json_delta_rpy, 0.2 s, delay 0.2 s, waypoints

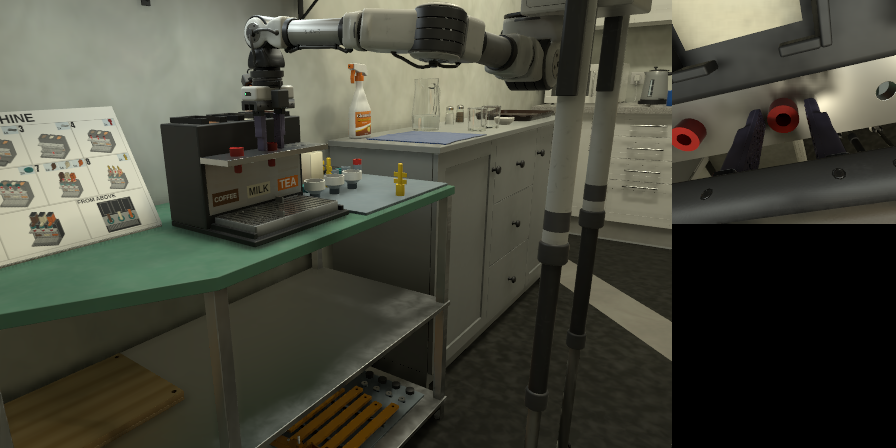R 644 419 980, 1 0 -100, 1 -100 0, 40. Base. Camera -147 1172 1103, 61 -74 -27, -78 -63 -3

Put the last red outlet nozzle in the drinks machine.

{"arm": {"position": {"x": 1.8, "y": -33.1, "z": 33.7}, "rotation": {"roll": -0.2, "pitch": -0.1, "yaw": 0.0}, "grip": 0.39}, "base": {"forward": 0.1, "left": -0.4, "turn_left": 0.0}}
